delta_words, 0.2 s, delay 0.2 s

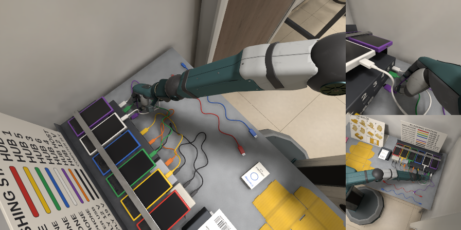R -173 666 257, -38 87 -33, -65 0 76, 6, tips 15 32 124, 15 61 125, 6 44 74. Base. Camera 719, -5 95 31, 100 5 0

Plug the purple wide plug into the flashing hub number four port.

R left 4 down 16 near 10 ccw 1 close 6t501510497i501491497m500500496 B500500500
